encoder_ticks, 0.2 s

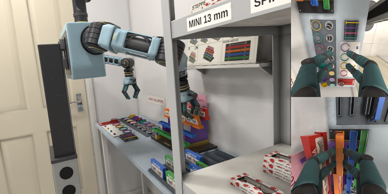R joints 68 43 -93 98 -122 67 61, 508 -171 175, 25 0 -97, -97 -1 -25, 11, tips 18 -13 131, 19 14 131, -19 13 131, -19 -14 131. L joints 75 78 -94 126 -104 77 -130, 368 294 244, 1 0 -100, -100 -1 -1, 32, tips 19 24 131, 19 -24 132, -19 -25 132, -19 24 131. Torso joints 900. Base. Camera -145 -1118 451, 39 91 -14, 91 -41 -9
2818,2539,991,3159,659,2812,2746,11,18,-13,131,19,14,131,-19,13,131,-19,-14,131,2901,2938,982,3479,865,2919,564,32,19,24,131,19,-24,132,-19,-25,132,-19,24,131,900,0,0,2048

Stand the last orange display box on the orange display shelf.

2811,2535,988,3149,653,2802,2743,0,18,-4,127,19,-1,124,-19,-2,124,-19,1,124,2901,2939,982,3480,865,2919,564,32,19,24,131,19,-24,132,-19,-24,132,-19,24,131,900,0,0,2048
